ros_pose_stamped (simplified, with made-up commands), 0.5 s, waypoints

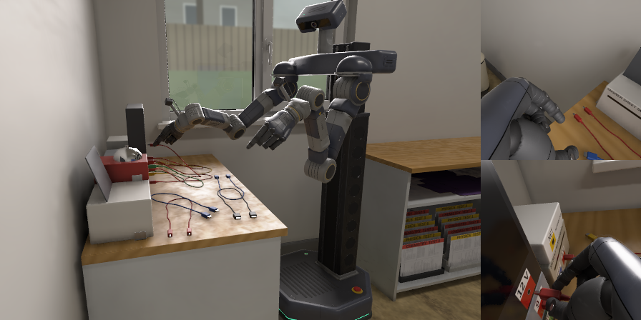R 682 -276 921, 70 -22 -68, -30 -95 0, 2, tips 16 33 124, 17 56 125, 7 45 63, -10 43 56, -22 42 51. L 526 266 995, 56 -47 -68, -65 -76 -1, 18, tips 15 -24 124, 15 -71 125, 6 -43 74, -10 -40 66, -21 -39 60. Base. Camera 1000 1097 1175, -45 -86 -23, -89 46 0
right_pose: {position: {x: 0.6824, y: -0.2759, z: 0.9205}, orientation: {x: 0.907, y: -0.142, z: 0.393, w: 0.061}}
right_gripper: {position: 0.0024}
right_thumb: {thumb_x: 0.0160, thumb_y: 0.0330, thumb_z: 0.1241}
right_index: {index_x: 0.0168, index_y: 0.0561, index_z: 0.1254}
right_middle: {middle_x: 0.0067, middle_y: 0.0448, middle_z: 0.0625}
right_ring: {ring_x: -0.0098, ring_y: 0.0428, ring_z: 0.0559}
right_little: {little_x: -0.0220, little_y: 0.0420, little_z: 0.0510}
left_pose: {position: {x: 0.5262, y: 0.2660, z: 0.9952}, orientation: {x: 0.861, y: -0.317, z: 0.374, w: 0.134}}
left_gripper: {position: 0.0184}
left_thumb: {thumb_x: 0.0151, thumb_y: -0.0236, thumb_z: 0.1240}
left_index: {index_x: 0.0149, index_y: -0.0706, index_z: 0.1252}
left_middle: {middle_x: 0.0064, middle_y: -0.0434, middle_z: 0.0742}
left_ring: {ring_x: -0.0096, ring_y: -0.0401, ring_z: 0.0659}
left_little: {little_x: -0.0210, little_y: -0.0394, little_z: 0.0598}
base: {forward: 0.0000, left: 0.0000, turn_left: 0.000}

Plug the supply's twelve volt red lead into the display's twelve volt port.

right_pose: {position: {x: 0.6909, y: -0.2782, z: 0.9200}, orientation: {x: 0.906, y: -0.138, z: 0.397, w: 0.060}}
right_gripper: {position: 0.0000}
right_thumb: {thumb_x: 0.0170, thumb_y: 0.0430, thumb_z: 0.1211}
right_index: {index_x: 0.0174, index_y: 0.0460, index_z: 0.1224}
right_ring: {ring_x: -0.0099, ring_y: 0.0426, ring_z: 0.0560}
right_little: {little_x: -0.0217, little_y: 0.0420, little_z: 0.0510}
left_pose: {position: {x: 0.5262, y: 0.2662, z: 0.9952}, orientation: {x: 0.861, y: -0.318, z: 0.374, w: 0.134}}
left_gripper: {position: 0.0186}
left_thumb: {thumb_x: 0.0150, thumb_y: -0.0236, thumb_z: 0.1240}
left_index: {index_x: 0.0148, index_y: -0.0709, index_z: 0.1249}
left_middle: {middle_x: 0.0064, middle_y: -0.0435, middle_z: 0.0745}
left_ring: {ring_x: -0.0097, ring_y: -0.0404, ring_z: 0.0652}
left_little: {little_x: -0.0208, little_y: -0.0394, little_z: 0.0600}
base: {forward: 0.0001, left: 0.0000, turn_left: 0.000}
